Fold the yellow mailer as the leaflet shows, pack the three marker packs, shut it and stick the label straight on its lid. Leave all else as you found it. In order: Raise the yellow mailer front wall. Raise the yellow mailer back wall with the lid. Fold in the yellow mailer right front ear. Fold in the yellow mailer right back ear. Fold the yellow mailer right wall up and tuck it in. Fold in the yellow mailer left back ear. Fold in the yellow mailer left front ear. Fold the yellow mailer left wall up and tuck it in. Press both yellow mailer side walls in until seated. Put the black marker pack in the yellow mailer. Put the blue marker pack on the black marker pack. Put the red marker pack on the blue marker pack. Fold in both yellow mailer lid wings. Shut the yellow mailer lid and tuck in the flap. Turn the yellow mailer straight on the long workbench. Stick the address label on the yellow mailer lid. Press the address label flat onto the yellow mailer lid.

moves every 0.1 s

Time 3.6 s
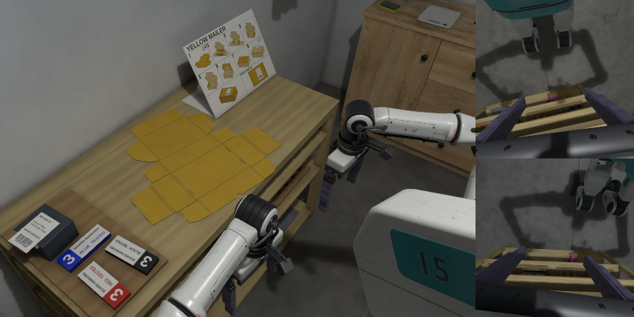C544 R569708432500600500432500427128e642645415 L509708364500600500432500427128e470653301

hold
R500497500 L500497500
R500491500e500491500 L500491500e500491500
R500483500e500482500 L500483500e500482500
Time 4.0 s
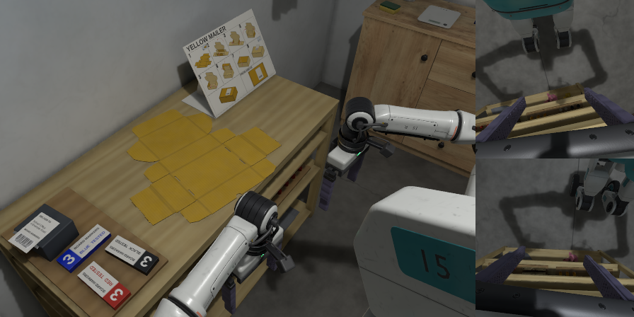C544 R569705432500600500432500427128e642643415 L509705364500600500432500427128e470652301

R500477500e500478500 L500477500e500478500
R500475500e500478499 L500475500e501478500
R500477500e500479499 L500477500e501479500
R500480500e500480500 L500480500e500480500
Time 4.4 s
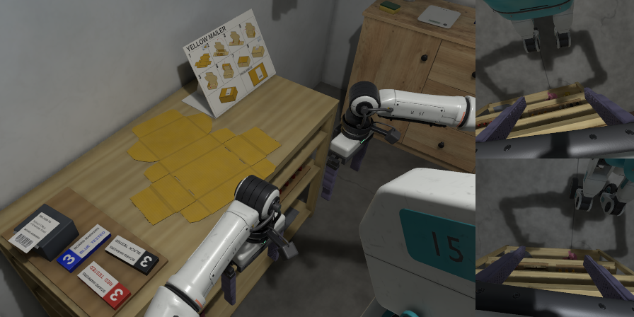C544 R569694432500600500432500427128e642634414 L509695364500600500432500427128e471642301

R500481500e500480500 L500481500e500480500
R500484500e501481501 L500484500e499482500
R500491500e501487502 L500491500e498487500
L500498500
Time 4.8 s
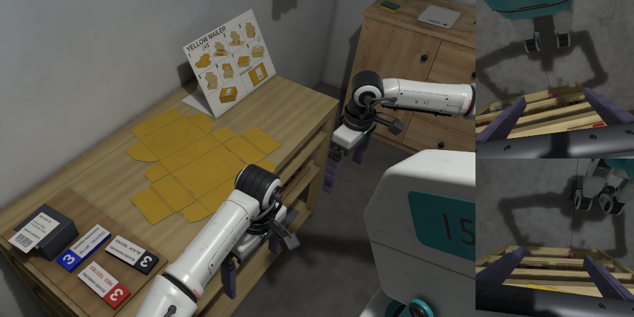C544 R569689432500600500432500427128e642626415 L509689364500600500432500427128e470634301

R500501500
hold
hold
hold
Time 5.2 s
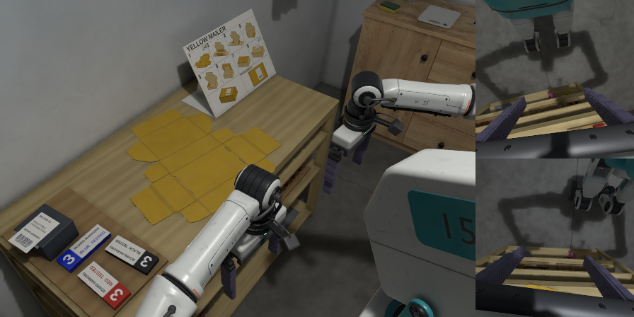C544 R569689432500600500432500427128e642626415 L509690364500600500432500427128e470634301

B500500497
B501500491
B501500483
B502500474
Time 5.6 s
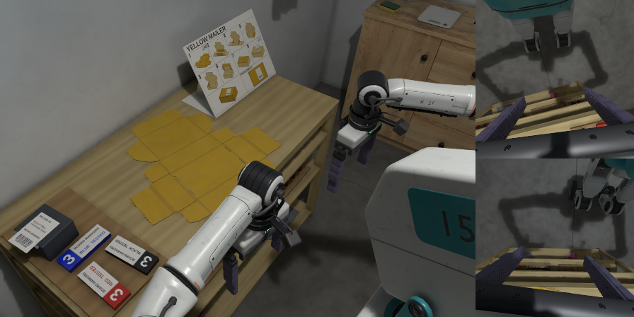C544 R574689432500600500429500429128e645626414 L511690367500600500429500429128e470634304

R501500500 B502500466
L501500501 B503500459
R501500500 B504500452
B504500445
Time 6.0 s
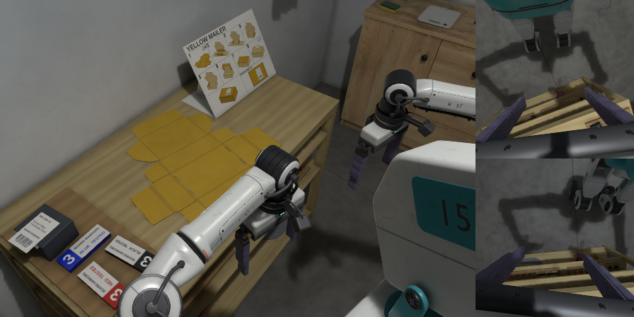C544 R590689433500600500420500439128e657626406 L519690377500600500421500439128e470634319

B504500439
R501500500 B505499434
B505499429
B505500425
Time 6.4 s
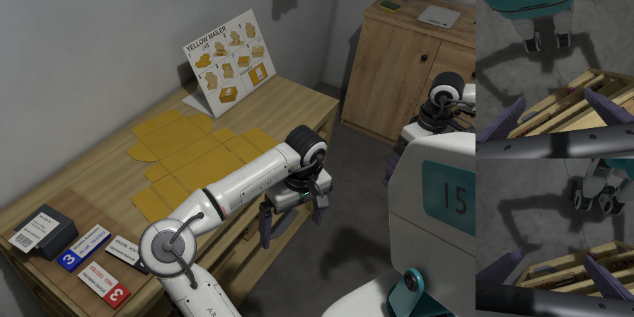C544 R615689431500600500410500457128e675626390 L534690390500600500410500457128e474634342

B505500422
R500499499 B506500420
B506499419
B506499418
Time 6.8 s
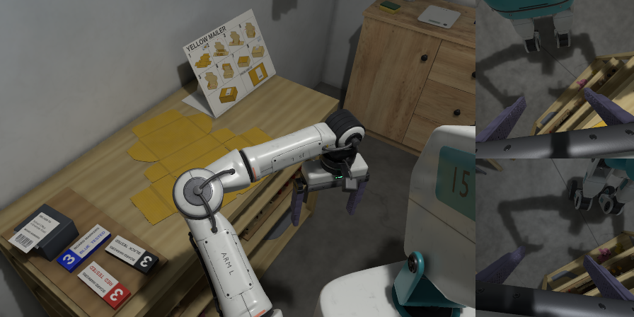C544 R643689420500600500402500480128e691626367 L554690401500600500402500480128e484634369

B506500418
B506500419
L500500500 B506500422
B505499425
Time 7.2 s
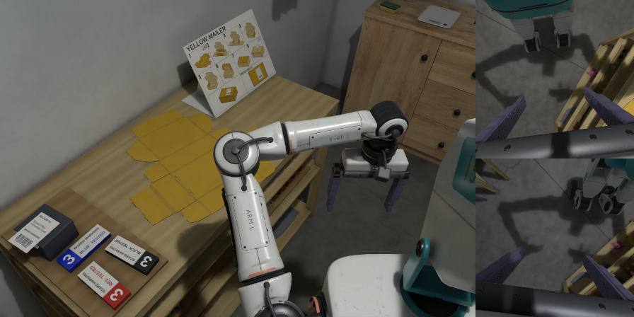C544 R667689404500600500400500505128e701626341 L577690407500600500400500505128e501634393

B505499428
B505500432
B505500437
B504500443
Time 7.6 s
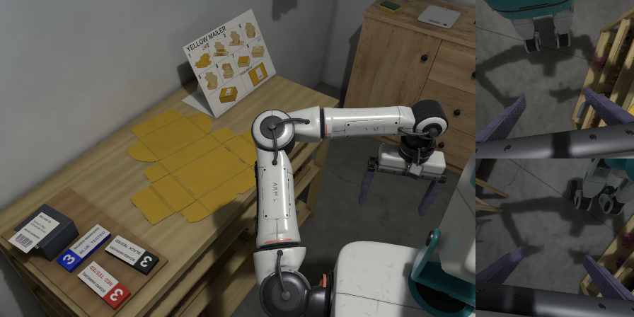C544 R684689386500600500403500525128e704626317 L596690407500600500403500525128e520634410

B503500450
R500500500 B503500457
L499500500 B503500464
R500500501 L499500501 B502500472
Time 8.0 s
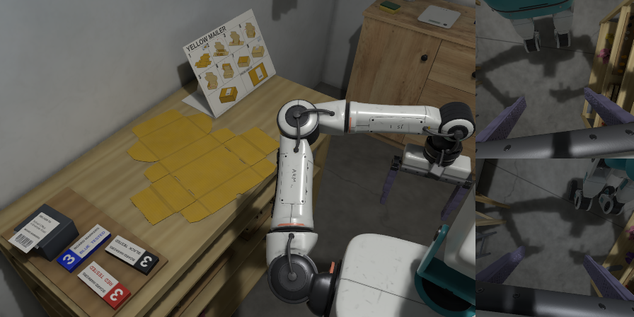C544 R693689374500600500407500537128e704626301 L608690406500600500407500537128e534634418

R500500501 B501500480
B501500489
R499500501 L499500500
B503500505
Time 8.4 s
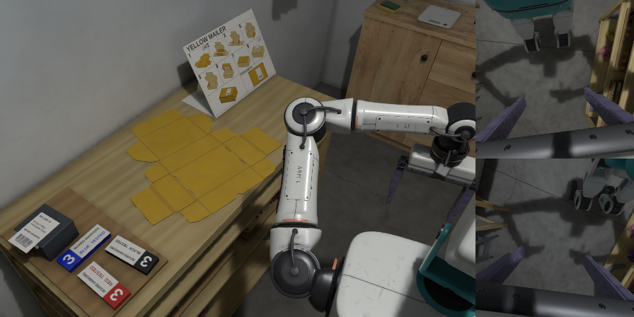C544 R694689372500600500408500539128e703626297 L610690405500600500408500539128e537634420

B507500514
B512500522
B516500530
R500500501 B520501538
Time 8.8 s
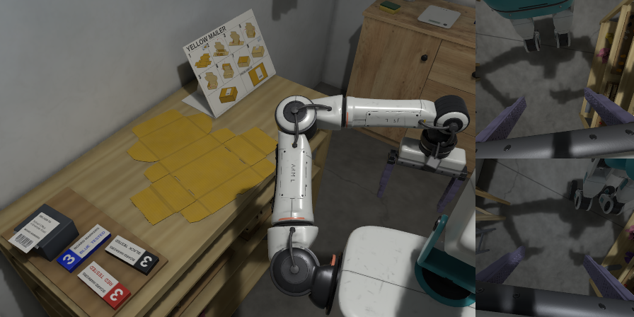C544 R692689385500600500405500532128e706626309 L605689412500600500405500532128e533634422

B524501545
R499500501 L499500501 B528501552
B531501558
R499500501 B534502564
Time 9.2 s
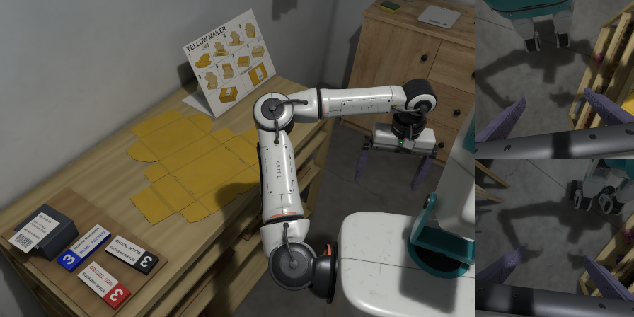C544 R683689415500600500401500516128e709626340 L593689427500600500401500516128e521634425

B537503569
B539503573
B541503576
B542503579
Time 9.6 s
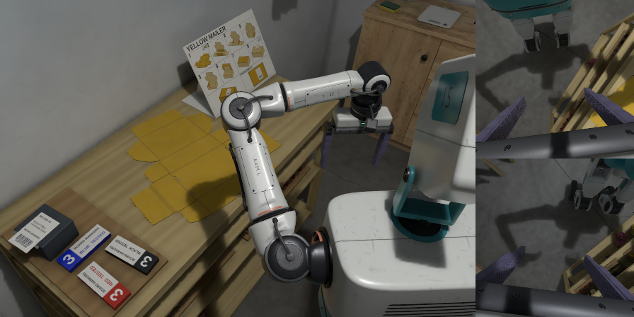C544 R663689453500600500400500494128e706626385 L573689444500600500400500493128e503634425

L499500500 B543503581
B543503582
B543503582
B543503581
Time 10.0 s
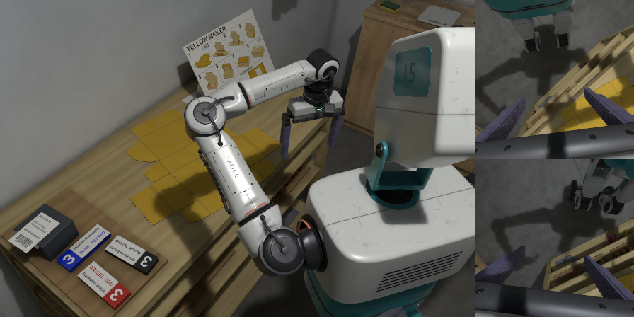C544 R632689488500600500405500469128e690626432 L546689457500600500405500469128e484634421

B542503579
B541503577
B539503573
R500500500 B537503569
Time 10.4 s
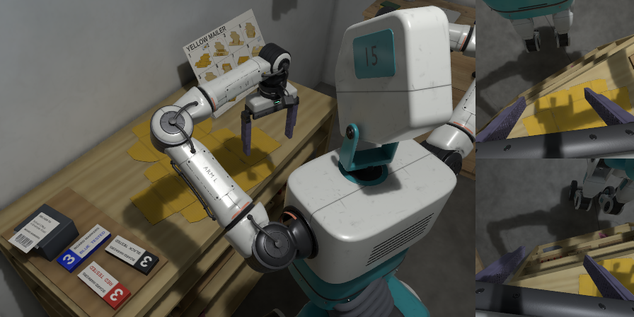C544 R596689512500600500415500448128e665626472 L520689463500600500415500448128e467634413

B534502564
B531501558
L501500500 B527501551
B523501545
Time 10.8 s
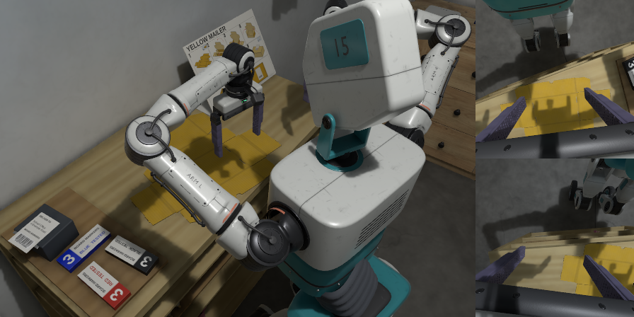C544 R567689525500600500425500434128e640626498 L500690463500600500425500434128e456634405

B520501538
B516501530
R501500500 B512500522
B507500514
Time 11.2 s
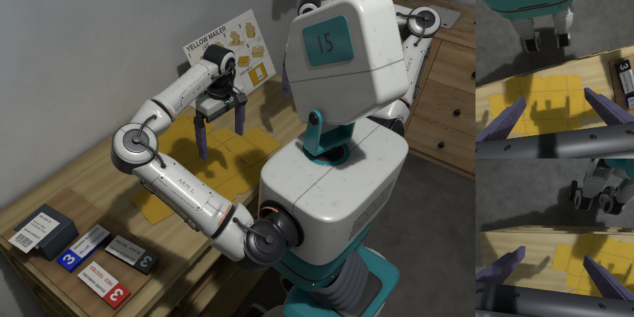C544 R551689529500600500431500428128e625626510 L490690462500600500431500428128e450634399

R502500500
L501500500
hold
hold
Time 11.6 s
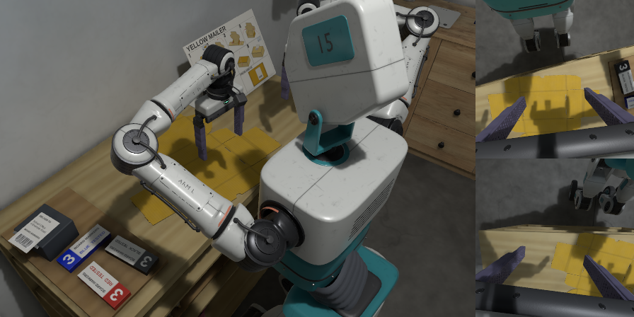C544 R551689529500600500431500428128e624626511 L490690461500600500431500428128e450634399

R500500500
hold
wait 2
L503501500500500499500
L507503501500500497500
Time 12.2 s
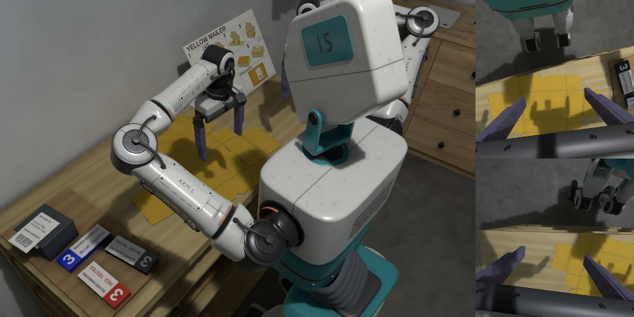C544 R551689529500600500431500428128e624626511 L491690462501600500431500428128e450634399

L512505502500500494500e499501500
L516507502500500492500e499500499
L521508503501500490500e499501499
L526508504501500487500e498503499
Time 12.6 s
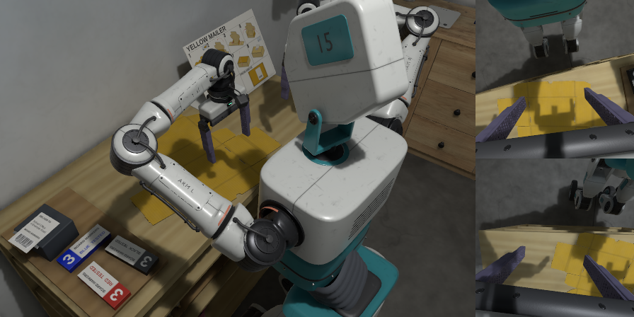C544 R551689529500600500431500428128e624626511 L498693463512599501432509428128e450635399

L529508504500499485500e498503499
L533507505500497483500e498503499
L537505507501496481500e497505499
L539502510501494479500e496506499
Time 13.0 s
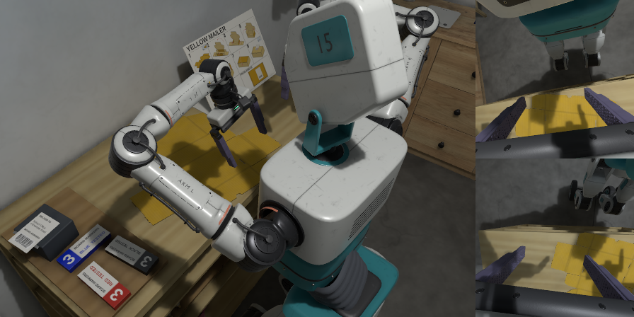C544 R551689529500600500431500428128e624626511 L512696465536593502439525425128e449636399

L539499513501492477500e496506499
L537495516501489476500e496506498
L535492520500486475500e496506498
L531488526499482474500e496507498
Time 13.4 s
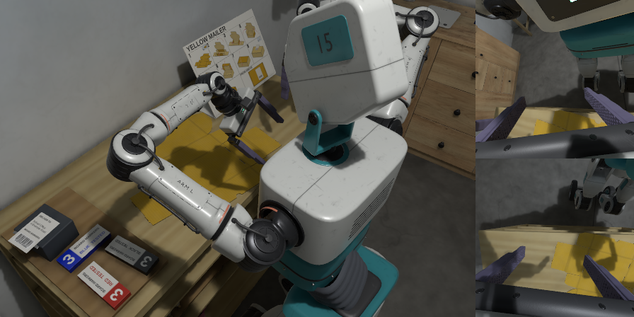C544 R551689529500600500431500428128e624626511 L528694472565575511464543418128e448639399

L525484532498478473500e495509498
L516481537495474472500e494511498
L506479543491469470500e493512497
L496479546486465467500e492514496
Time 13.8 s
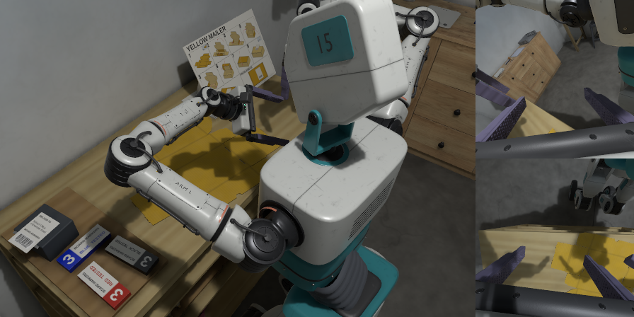C544 R551689529500600500431500428128e624626511 L536686488582546535516541410128e446643399

L485480546480463465500e492516496
L474484544475463462500e491519495
L468489540472465460500e492521497
L464497534469467458500e492522496
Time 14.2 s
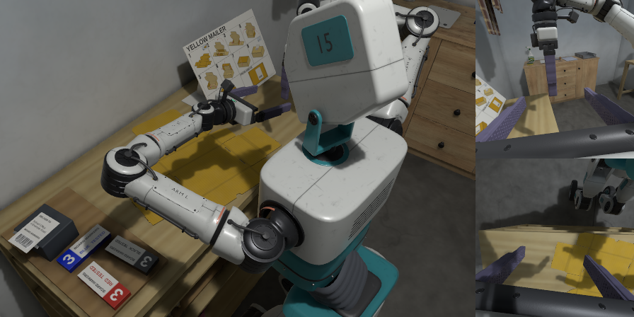C544 R551689529500600500431500428128e624626511 L527679507571521567570484431128e443650397

L462505527466468456500
L462514520465470455500
L464524514464471455500
L466533507462471456500e495521496
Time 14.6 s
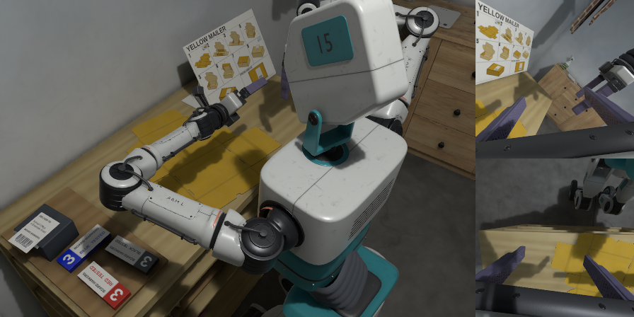C544 R551689529500600500431500428128e624626511 L510685516549522585553415492128e440658395

L471541499461472458500e496521497
L478548490460472463500e497515498
L484550482460473470500e501508504
L489547476462476478500e503501507
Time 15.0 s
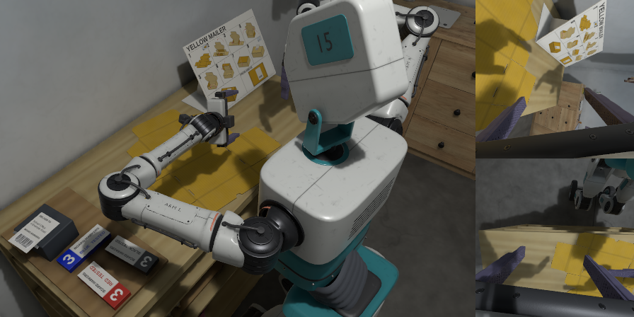C544 R551689529500600500431500428128e624626511 L500705512532551580490418556128e439664395

L491540472465479486500e504496509
L493531469469482492500e505491510
L493525467472484497500e506489511
L492520467474486501500e506490511
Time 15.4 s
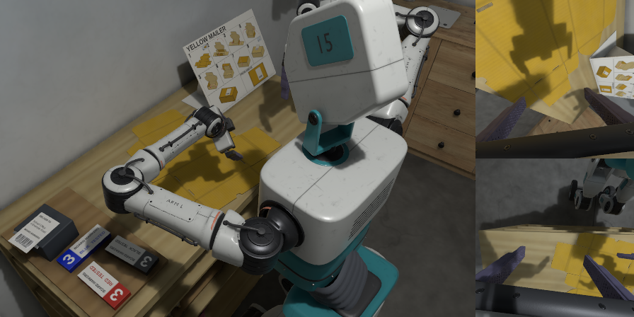C544 R551689529500600500431500428128e624626511 L496720499522580556459455580128e441662398

L492514467477487503500e507490512
L492509467479488504500e506491510
L492505469481490505500
L492502471483491505500
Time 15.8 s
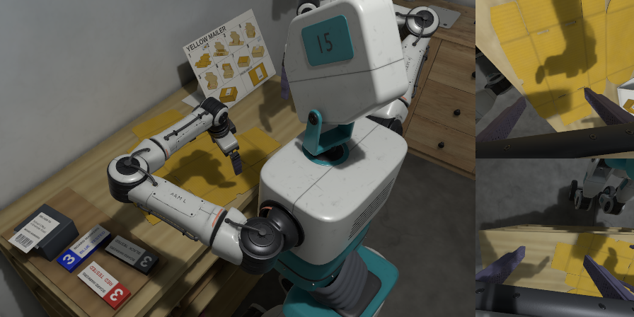C544 R551689529500600500431500428128e624626511 L493724485510595531446479581128e443658402

L493501473485492505500
L494499476487493505500e505494507
L495497479489495504500e504497506
L496497483491496504500e504496505
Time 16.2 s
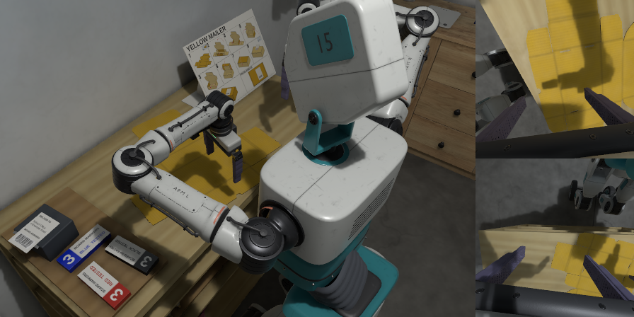C544 R551689529500600500431500428128e624626511 L491724474501599512438491578128e445655405

L496497487493496504500e504496505
L497498490495497503500
L498498494497499501500
hold
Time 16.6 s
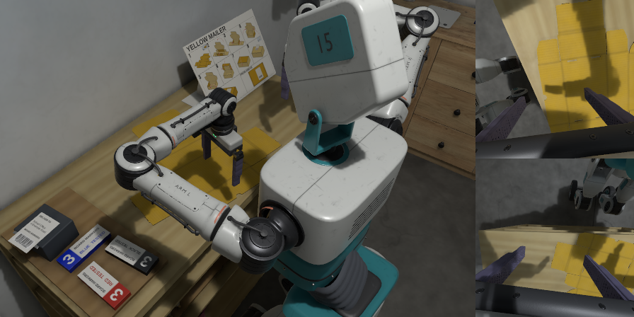C544 R551689529500600500431500428128e624626511 L489723469497600504435495576128e446653406

hold
hold
hold
R498501498498502502500
R496502494496504504500
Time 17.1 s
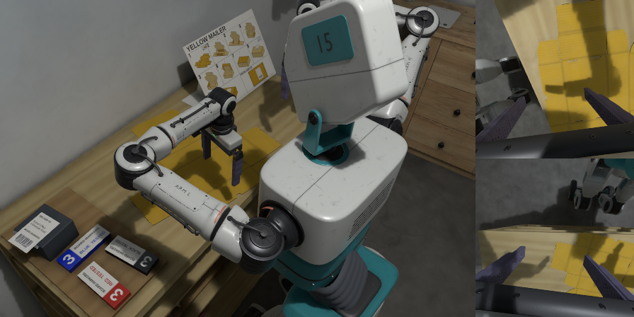C544 R551689528499600499430498428128e624626511 L489723469497600504435495576128e446653406

R494503491494507505500e506504499
R491503487492509507500e508504499
R488502484489512509500e511507499 L500500500
R485501481486515511500e513510500
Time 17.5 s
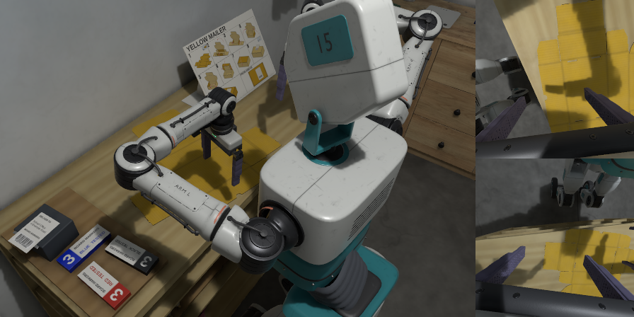C544 R547690523487598488422482440128e628629511 L489723469497600504435495576128e446653406

R482499478482518512500e515513500
R478494476479520513500e516515500
R475488475475522514500e517518500
R472482476471524515500e518521500
